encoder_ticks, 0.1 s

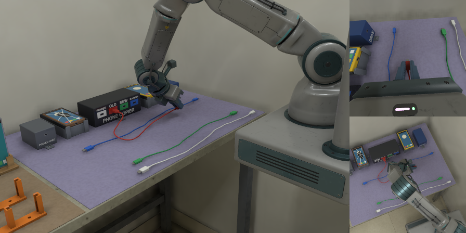R joints -35 54 -21 101 144 -47 136, 562 21 46, 7 -69 -72, -100 -9 -1, 12. Torso joints 545. Camera -340 937 537, 65 -65 -38, -71 -70 -2
1647,2664,1811,3192,3681,1519,3592,12,545

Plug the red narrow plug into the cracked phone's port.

1608,2611,1808,3229,3630,1539,3568,0,545
